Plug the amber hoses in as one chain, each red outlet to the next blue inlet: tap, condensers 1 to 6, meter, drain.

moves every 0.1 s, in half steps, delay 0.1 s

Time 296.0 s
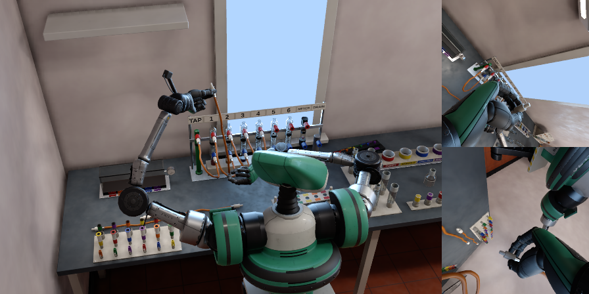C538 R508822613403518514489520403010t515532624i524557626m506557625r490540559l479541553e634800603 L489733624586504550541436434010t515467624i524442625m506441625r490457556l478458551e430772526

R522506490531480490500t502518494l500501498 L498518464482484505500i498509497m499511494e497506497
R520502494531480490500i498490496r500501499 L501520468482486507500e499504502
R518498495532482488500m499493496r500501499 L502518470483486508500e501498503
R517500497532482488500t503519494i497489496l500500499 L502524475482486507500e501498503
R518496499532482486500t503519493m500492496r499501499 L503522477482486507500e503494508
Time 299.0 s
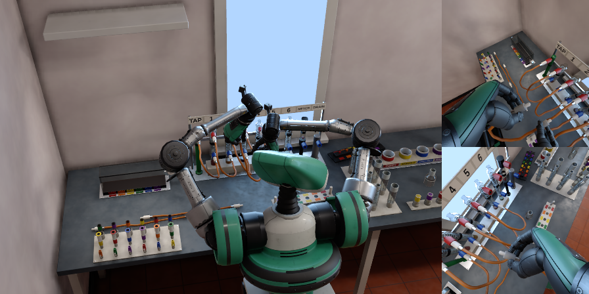C538 R532810637434572522575559530009t515532624i525556626m507557625r490543556l478542551e624759594 L515783624532588536593463509010t516467625i524442626m506442625r490457556l478458551e460753559

Li498507497m499507497
B501499500
L501498498 B503491500
B507479500
B512466500
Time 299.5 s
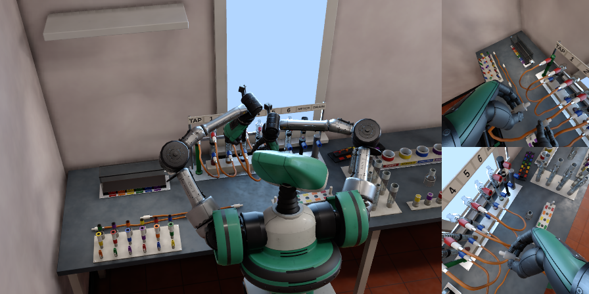C538 R534809638434572523575559530009t515532624i525556626m507557625r490543556l478542551e628759596 L517783625533587536592462508010t516466624i524441625m506442625r490457556l478458551e464753561

B517455500
B520447500
B522442501
Rt505521492i496487494 B523440500
B522442500
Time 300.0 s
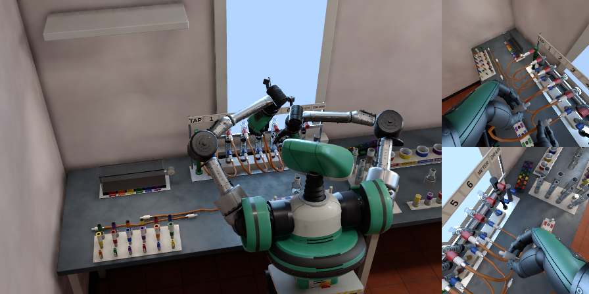C538 R560810654434572522575560530009t515532624i524556625m507557625r490543556l478542551e653759611 L543783641532588536592463509010t516466624i524441625m506442625r490457556l478458551e489753576

B520447500
B517454500
L495500496500500500500 B513464500
R495498496 B509476500
B504489500
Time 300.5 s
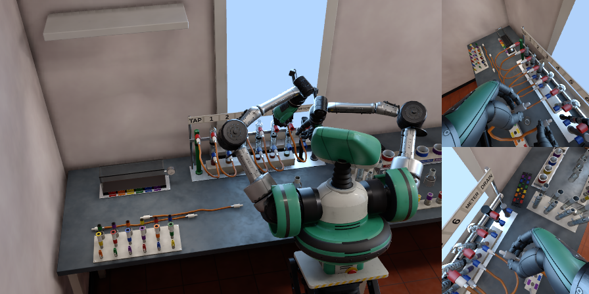C538 R581810666434571522574560529009t515533624i523557625m507557625r490543556l478542551e673759623 L565784654531588536593464509010t516466624i524441625m506442625r490457556l478458551e509753588

hold
L491498496
hold
hold
hold
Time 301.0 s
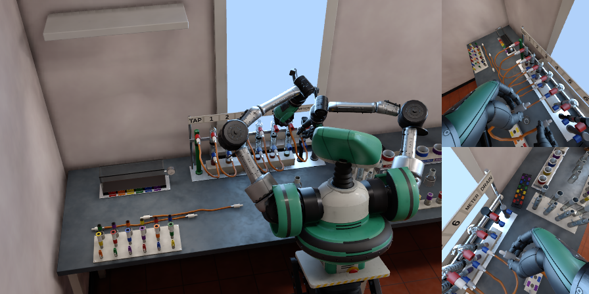C538 R581810666434572522575560530009t515533624i523557625m507557625r490543556l478542551e673759624 L564783653532588536592463509010t516466624i524441625m506442625r490457556l478458551e509753588

hold
hold
R498510499496500498500 L497510503498500499500t500485495i498508497m500506497e503494497
R497528501492502499500 L496526509492498499500e507492499
R498554505485506500500 L496548518486496498500e508506512
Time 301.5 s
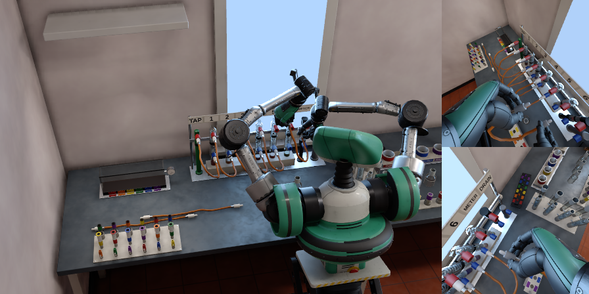C538 R581812666435573521575560528009t515533624i523557625m507557625r490543556l478542551e673760625 L564786654532589534592463510010t515466624i524441625m506441625r490457556l478458551e510752588

R499576508480508500500 L496570529480496496500e509522530
R497596512475508498500 L493590536476494494500
R494602513471508496500 L493596541475494493500
R495600517473506497500 L492594542474494495500t502485495i499508497m500507497
R494588524477506497500 L491582546477496497500
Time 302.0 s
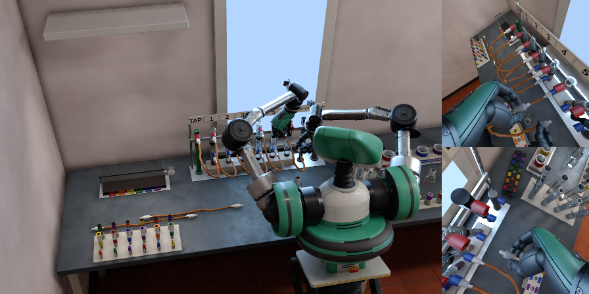C538 R580836669437577509578562508009t515533624i523557625m507557625r490543556l478542551e667771632 L562808663535592516590462522010t515466624i524441625m506441625r490457556l478458551e514762599

R496568529481504498500 L491564546484498497500t502482494i499509497m500508497
R493548530486502498500 L492546542488498497500t502480493i498510497m500509496
R496528524492502499500 L494528533t502479492
R497514516 L496514520498500499500i498511496m499510495
R499504508500500500500 L499506508t502483494i498509496m499509496
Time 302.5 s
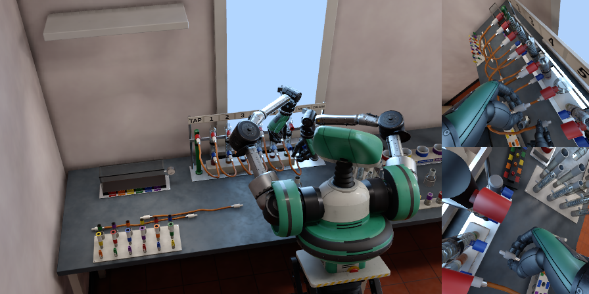C538 R579848676438579502579562500009t515533624i523557625m507557625r490543556l478542551e661780636 L561820673537593507589463527009t515466624i524442625m506441625r490457556l478458551e520769606

Rt504520493i498487495 L499500502500500500500t502486495i498508497m500507497
hold
hold
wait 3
R499496497
hold
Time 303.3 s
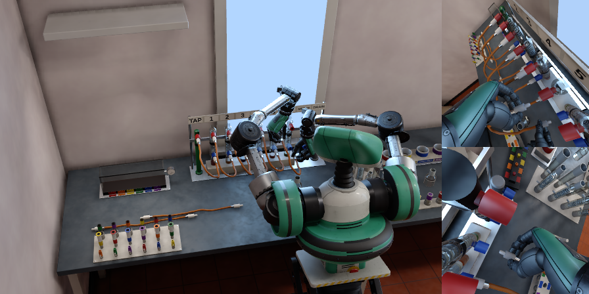C538 R578849676438579502579562500009t515533624i523557625m507557625r490543556l478542551e660780636 L560820673537593507589463527010t515466624i524442625m506441625r490457556l478458551e520769607

hold
hold
R498500505 L499500506500498500500
R497500512500498500500 L497500512
R496500520500494500500 L494500519502496501500
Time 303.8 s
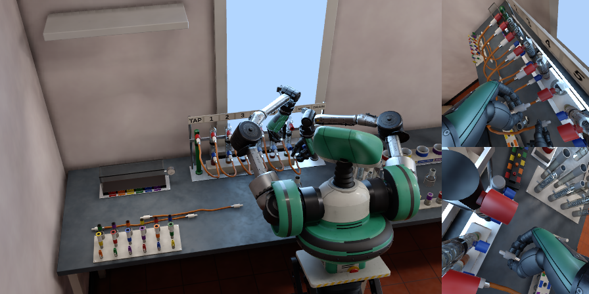C538 R578848677438579501579562500009t515533624i523557625m507557625r490543556l478542551e660780636 L560820675537593507588463528010t515466624i524442625m506441625r490457556l478458551e521770607

R494500524500492500500 L493500525
R492498523 L494500524502496501500
R494498519500498500500 L495500517
R498498514 L496500514502498501500
R498500510 L498500510
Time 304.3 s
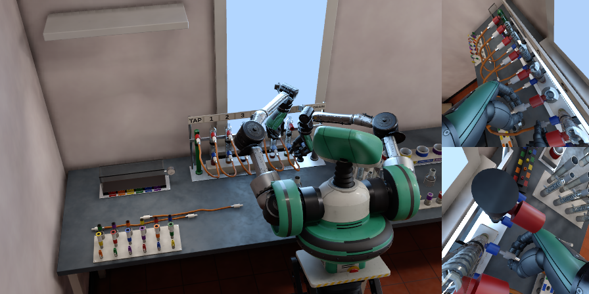C538 R577848683438579499579562503009t515533624i523557625m507557625r490543556l478542551e656782637 L558820680536593509588463530010t515466624i524442625m506441625r490457556l478458551e525771609

R499500508 L499498508
L500498504
R499498502 L501500503
hold
Lt503485495
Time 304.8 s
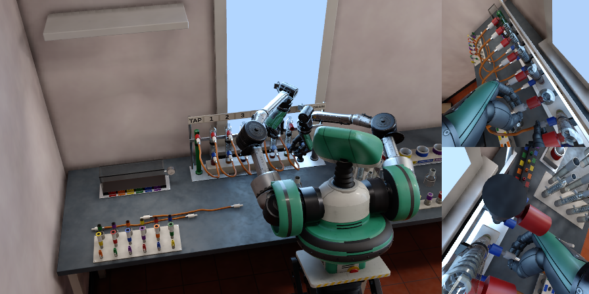C538 R576849684439579499579561504009t515533624i523557625m507557625r490543556l478542551e655783637 L558820681536593509588463530010t515466624i524441625m506441625r490457556l478458551e526771610

Lt503483495i498509497m499508497
Rt504525490i498484493m498489495r500500501 L499500502t504477491i498512495m499511495l500500501
R499498506502498495500t506540479i496476488m498482490l501500501 L499498506496500505500t506462480i496520490m499518490r500500501
R497496512502498490500t508547470i494472485m498477486 L500498511493502510500t508456474i495524488m499521488
R494496515502500486500t509547470 L500498515494502513500t509452469i495526487m499524486
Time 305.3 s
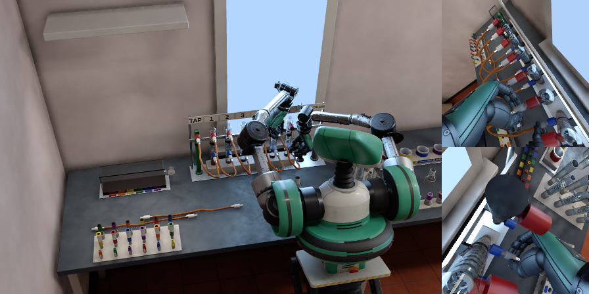C538 R576848684441581499581559505008t514534624i524557625m506557625r490543557l478542551e653782637 L558820682533594507589467531008t515465624i524442625m506442624r490457557l478458551e529772611

R491496516503500488500t510547470i494471484m499476486r500500499 L499498517497500512500i495527486r499500499
R492498518501500503500m498475485l500500499 L498500519501500498500l501500499
R496500520498500519500i493470484 L494502519505498483500t509454470
R497500521496500529500 L493502521508498473500
R495500522495500531500e540512504 L495502522507498470500
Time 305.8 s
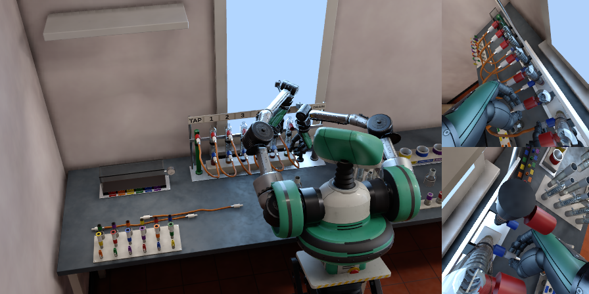C538 R576848685437578498578563504007t514535623i524558626m506557625r490543556l478542551e653784637 L558819683538592507587461531008t514464623i523441625m505441625r489457556l478458551e529774611

R494500524495500531500t508547470i493471485m498475484e539510502 L495502522507500470500t508453469i495527487
R492498523497500527500 L497500523507500475500
R490496522501500507500 L499500522504500495500
R488494521506500487500 L501498522500500515500
R490494522509500475500 L501498522497502527500
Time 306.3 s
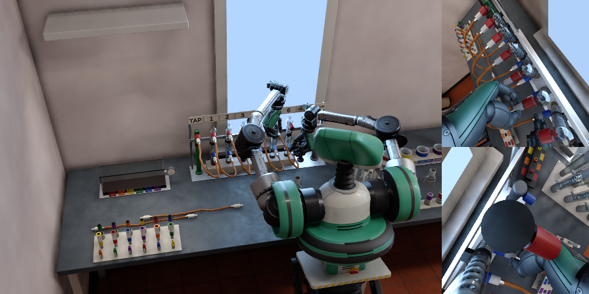C538 R576848686431572496572570502007t514536623i525559626m506558626r490542556l478542551e657785637 L558819684547588508583453531008t514462623i524439626m505439626r489457556l478458551e526775611

R492496523509500474500 L499500522499502528500
R492496523509500480500 L500500520498502523500
R490496522506502485500 L501500518499500517500
R491496520506502492500
hold
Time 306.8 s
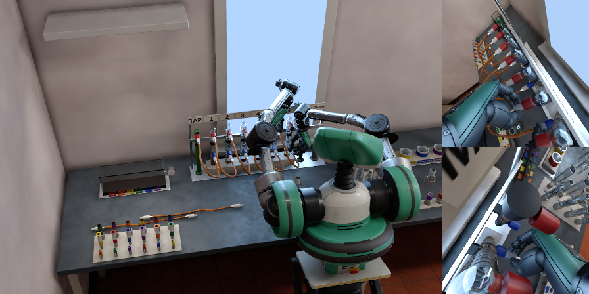C538 R575848687444583499583556504007t514537623i525559626m506559626r490542556l478542551e647783636 L558819685531595505590469531007t513462623i524439626m505439626r489457556l478458551e535774613

hold
R495498517500500509500 L497500512502500495500
R496500520498500519500 L496500509502500490500
R498500519497500527500 L497500507504500486500e479490493
R498500519499500528500 L498502505504500486500
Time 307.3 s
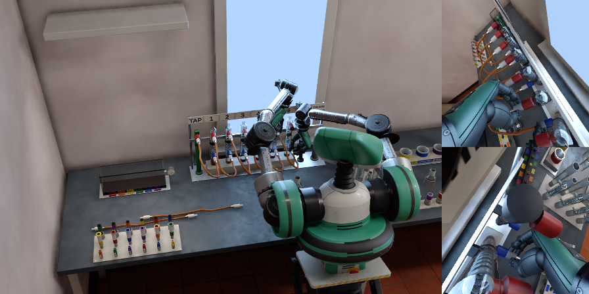C538 R575848687437577497577563502007t513537623i525559626m506559626r490542556l478542551e652784637 L558819685536593506588464531008t514462623i525439626m506439626r489457556l478458551e532774612

R496498518502500510500 L498500505502500490500
R492494518506498485500 L499500506
R488492517508500471500
R488492517510500472500
R490494517508500482500
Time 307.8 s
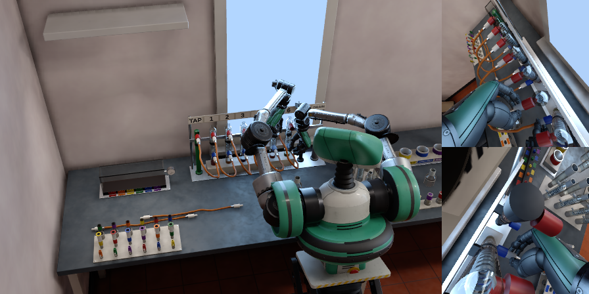C538 R575848687446584498584554504007t513537623i525559627m506559626r490542556l478542551e646783636 L558819684540592507586460531008t514462623i525439626m506439626r489457556l478458551e530773612

hold
hold
R497498512t509542473i493471485m498474484r500501500 L500500504t508458473i494527487m499526485
R498498505502500501500t507536480i494474488m499477487 L502500501t506464479i495523489m499522487
R500498500500500500500t506530485i495478490m499480489 L503500499500500500500t505469484i496520492m499519490
